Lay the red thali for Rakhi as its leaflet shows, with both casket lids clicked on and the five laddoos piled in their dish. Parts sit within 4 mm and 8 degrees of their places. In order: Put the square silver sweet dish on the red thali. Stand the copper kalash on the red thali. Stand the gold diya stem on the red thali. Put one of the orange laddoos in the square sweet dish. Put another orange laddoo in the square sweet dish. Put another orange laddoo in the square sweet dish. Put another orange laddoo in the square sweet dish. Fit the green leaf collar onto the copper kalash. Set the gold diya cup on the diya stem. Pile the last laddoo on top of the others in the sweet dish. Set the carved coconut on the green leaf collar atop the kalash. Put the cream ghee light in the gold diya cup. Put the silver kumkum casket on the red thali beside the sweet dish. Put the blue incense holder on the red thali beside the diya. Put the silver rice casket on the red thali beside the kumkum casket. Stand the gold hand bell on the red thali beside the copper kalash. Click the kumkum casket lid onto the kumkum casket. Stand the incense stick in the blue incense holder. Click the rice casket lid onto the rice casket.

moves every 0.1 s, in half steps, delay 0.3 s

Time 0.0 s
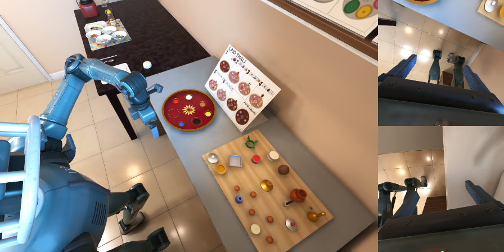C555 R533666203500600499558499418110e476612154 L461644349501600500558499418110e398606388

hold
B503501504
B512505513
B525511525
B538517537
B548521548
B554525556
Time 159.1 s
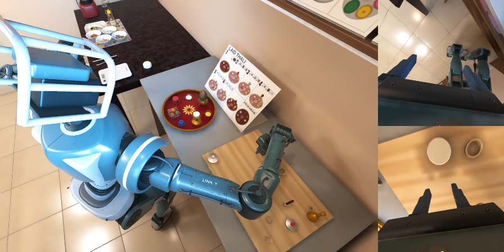C555 R586698338500600499545499411049e544631277 L377654416501600500585500448110e308626403

B528474500
B528474500
B522479500
B513487500
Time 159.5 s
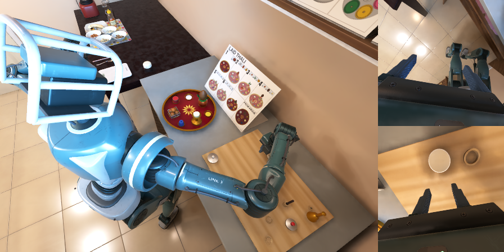C555 R594698341501600499545499411049e555631279 L386654419501600500585500448110e318626406

hold
hold
hold
hold
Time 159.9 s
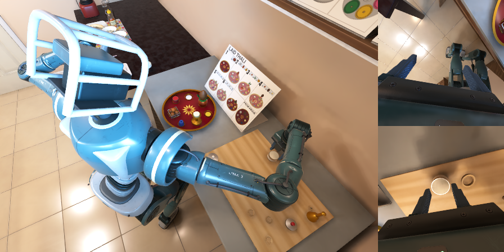C555 R605698344500600499545499411049e563631282 L397654422500600500585500448110e327626408

hold
hold
R500500500500500500521
hold
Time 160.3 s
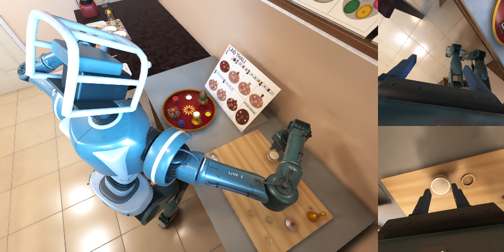C555 R605698343500600499545499411049e563631282 L396654422501600500585500448110e326626408

hold
hold
hold
hold
R500502500
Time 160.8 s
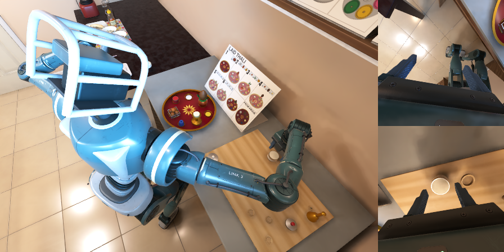C555 R605698343500600499545499411070e563631282 L396654422501600500585500448110e326626408

R498514502
R495526503
R496534501
R498532500
R500526500
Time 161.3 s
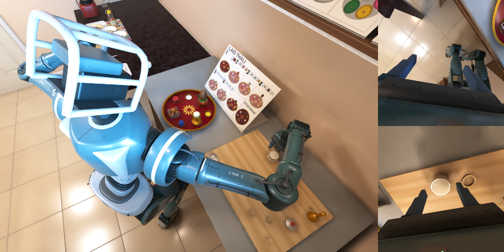C555 R604701344500600499545499411070e563632282 L396654422501600500585500448110e326626408

R500518500
R500510500
hold
hold
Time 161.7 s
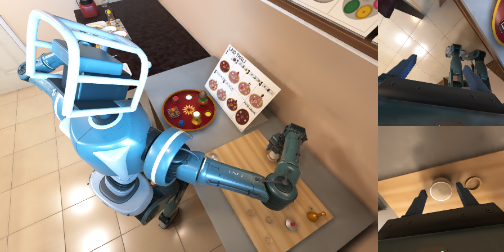C555 R604706344500600499545499411070e563633283 L396654422501600500585500448110e326626408

hold
hold
R502500500500500500469
hold
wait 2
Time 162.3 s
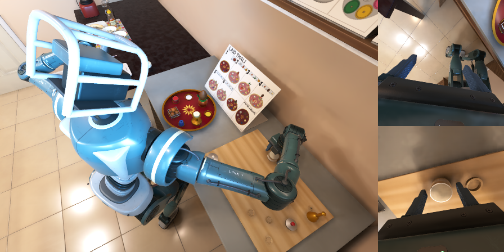C555 R604707344500600499545499411068e563633283 L396654422501600500585500448110e327626408

hold
hold
hold
hold
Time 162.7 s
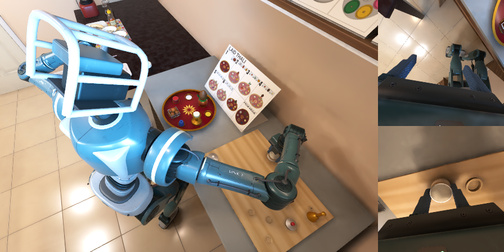C555 R604707344500600499545499411046e563633283 L396654422501600500585500448110e327626408

R498500500500500500490
R498496500
R498478502
R493456509
R472440528
R447436545500498500500
R429442558500496500500
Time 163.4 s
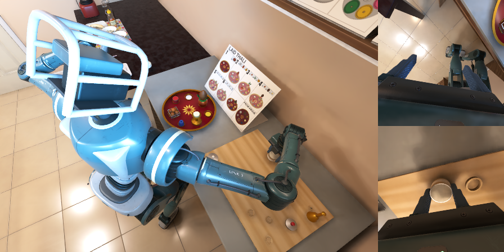C555 R604704344500600499545499411046e563632282 L396654422501600500585500448110e326626408

R420454563
R414466564500496502500
R410474561
R408480559500496500500e510494540
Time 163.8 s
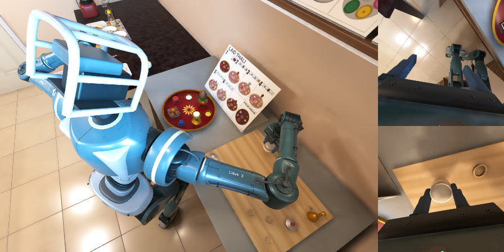C555 R590691355501600500546499411046e564631285 L396654422501600500585500448110e326626408

R406484559500496500500e509494546
R404488559500496500500e509496550
R405490557500496502500
R405492557500496500500
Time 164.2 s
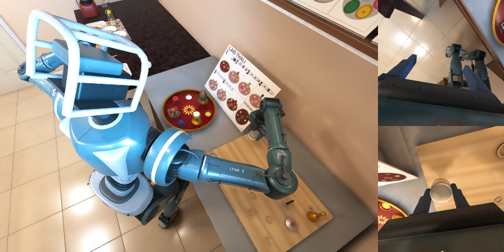C555 R574687366501600500548499413046e566630293 L396654422501600500585500448110e327626408

R405492557500494500500
R406490559
R406488561500496502500
R408488563500494500500e488494591
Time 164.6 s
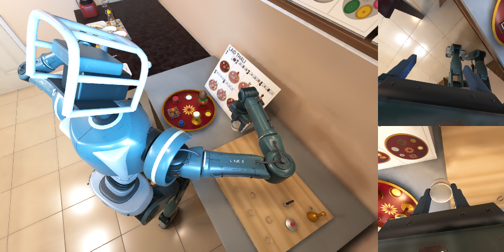C555 R554685378501600500551499414046e567631306 L396654422501600501585500448110e327626408

R411488566500494500500e482490594
R413488570500496500500
R416490574500496500500
R420492579502496500500
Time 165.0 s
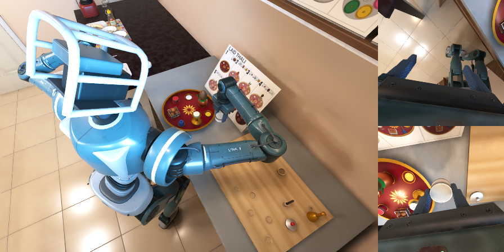C555 R534682391501600500554499416046e564630325 L396654422501600501585500448110e327626408

R425496584502496500500
R432498589502496500500
R438500592502496500500e436492590
R445500597502496500500
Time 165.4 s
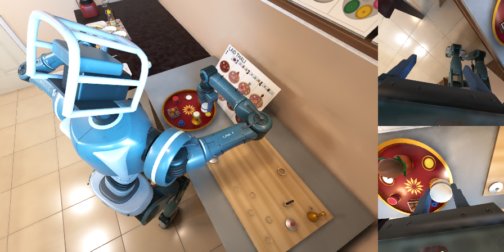C555 R517681407501600500556499417046e556630346 L396654422501600500585500448110e327627408

R452500602502496500500
R462508606
R471520603502498500500
R481548590502498500500
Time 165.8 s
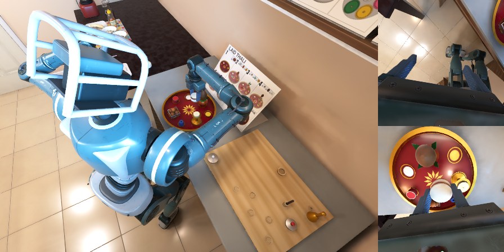C555 R504681426501600500559499419046e541629364 L396654422501600501585500448110e327627408

R489576571
R497590548
R500584528
R502566512
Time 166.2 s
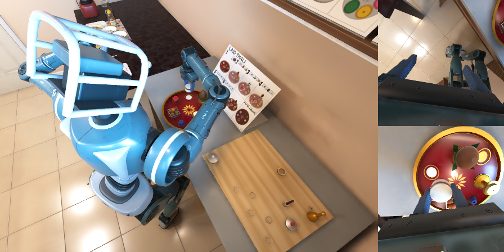C555 R498690447501600500560499420046e522633376 L396654422501600501585500448110e327627408

R503546505
R504522501
hold
R502500500
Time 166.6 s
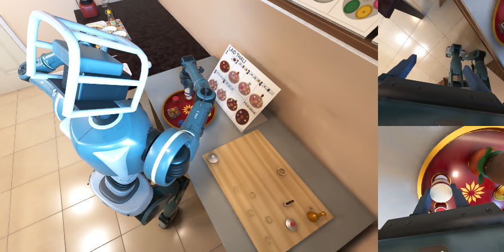C555 R498703451501600500560499420046e516640378 L396654422501600500585500448110e327627408

hold
hold
R500504500e500496498
R502508500e498500500
R502512500e498502498
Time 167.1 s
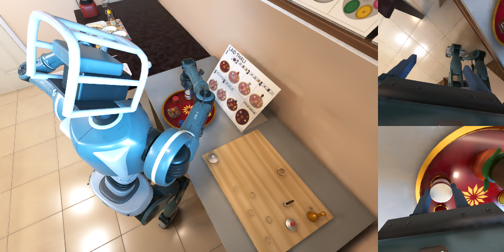C555 R498704451501600501560500420046e515641378 L396654422501600500585500448110e327627408

R500512500
R500512500
R500512500
R500512500
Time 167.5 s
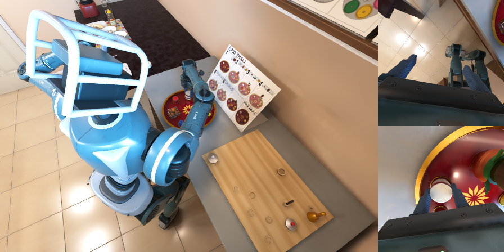C555 R498706451501600500560500420046e515641378 L396654422501600500585500448110e326626408

R500510500
R500500500
hold
hold
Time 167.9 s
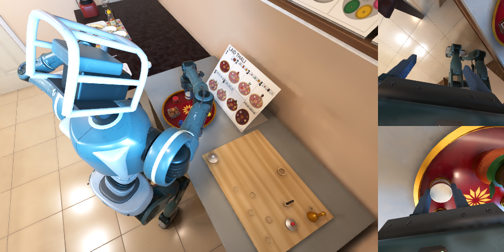C555 R498708451501600501560500420046e514642378 L396654421501600501585500448110e326626408

hold
hold
hold
R500500500500500500514
hold
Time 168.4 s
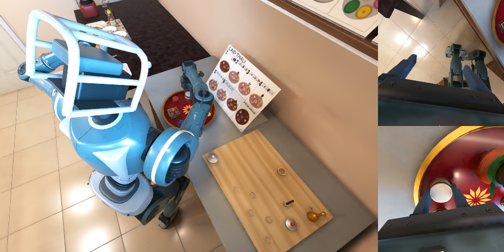C555 R498708451501600501560500420046e514642378 L396654422501600500585500448110e326626408

hold
hold
R500490498
R500466498
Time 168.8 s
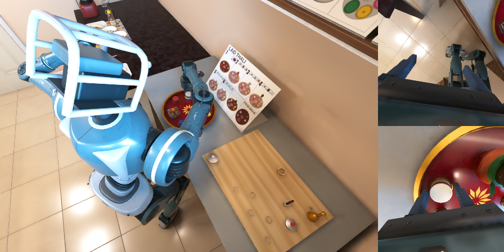C555 R498708451501600501560500420060e514642378 L396654422501600500585500448110e326626408

R502438498
R505410495
R511396483
R521394471500504500500e554446478
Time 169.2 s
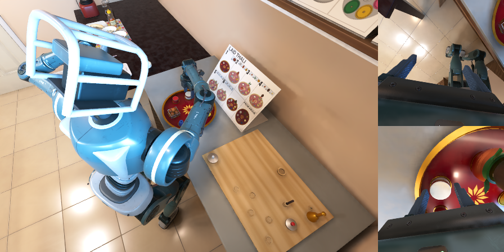C555 R498702451501600501560500420060e517639378 L396654422501600500585500448110e326626408

R533408452500508500500e570454466
R548434436498512500500e580470451
R560462422498516502500e590486437
R568484413498520502500e592496425
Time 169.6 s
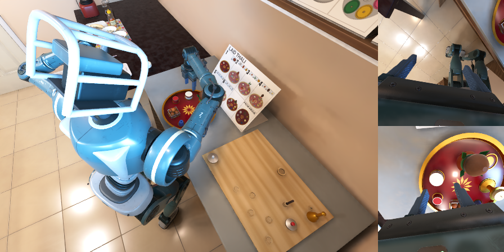C555 R502681445502600501558500418060e528629373 L396654422501600500585500448110e326626408

R568496407498524500500e587504418
R568502407498524500500e577506414
R568502407498526500500e570506409
R568504407498528500500e563504404
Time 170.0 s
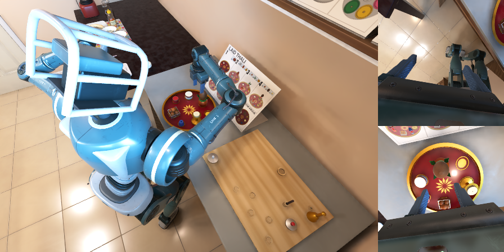C555 R515675428501600501546500411060e546627359 L396654422501600500585500448110e326626408

R568504407498528502500
R568504407498528502500
R568502407498530500500
R568500407498530500500
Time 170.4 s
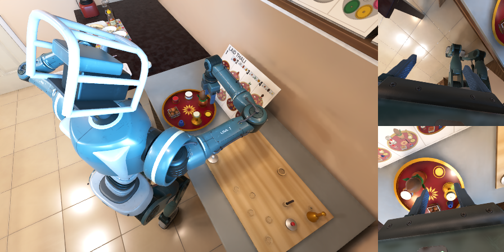C555 R530675409501600501529500404060e559628340 L396654422501600500585500448110e326626408

R568500407498532500500
R568500409500532500500
R568500409500532500500e510494394
R568498409498532502500
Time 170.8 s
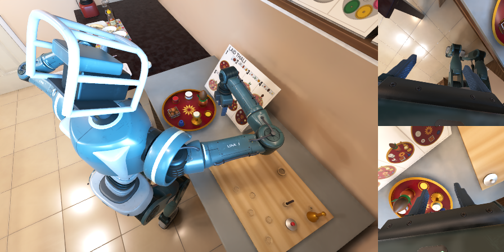C555 R544675390501600500507500400060e566629318 L396654422501600500585500448110e326626408

R568496409498532502500
R566496409500532500500
R566498409500532500500
R568498409498532500500
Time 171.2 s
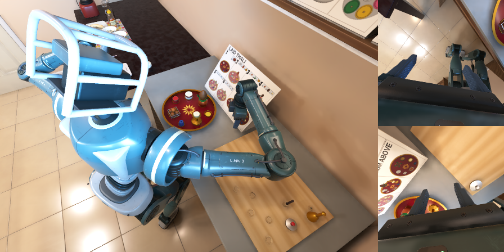C555 R558675371501600500484500401060e566628296 L396654422501600500585500448110e326626408

R568496409498532500500
R568496409500532500500
R568498409500532500500
R568498411500532500500
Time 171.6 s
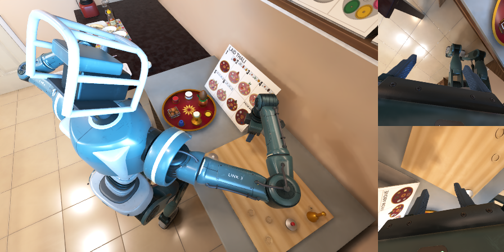C555 R572674352501600500462500408060e561628278 L396654422501600500585500448110e326626408

R568498409500532500500
R568500409500530500500
R568502409498528500500
R568502411498528498500e480504471
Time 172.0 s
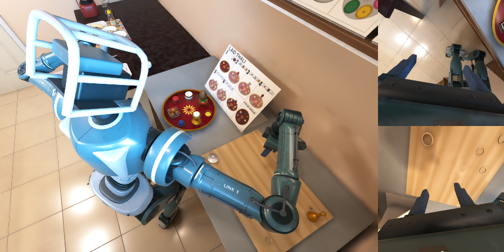C555 R588674330500600500439500421060e555627264 L396654422501600500585500448110e326626408

R568502409500528498500e485506476
R568504409500526500500
R568506409500524500500
R568510411500524500500
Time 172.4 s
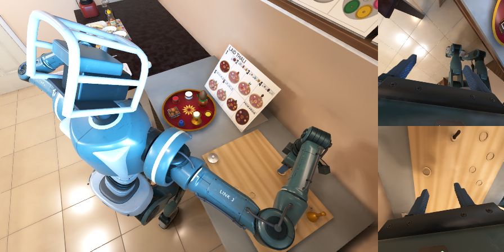C555 R601674314500600500426500433060e550627258 L396654422501600500585500448110e327627408

R568510411500522498500
R568514411500520498500
R565518415498518498500
R560522424498512500500
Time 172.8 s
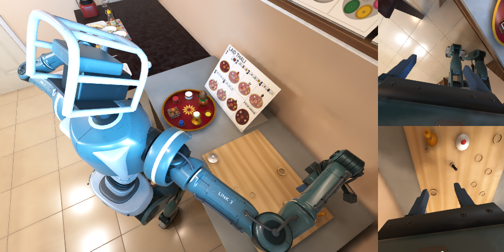C555 R615676295500600500416500446060e550627257 L396654422501600500585500448110e326627408

R549524441500508500500
R532526462
R517520482498500498500
R507510493
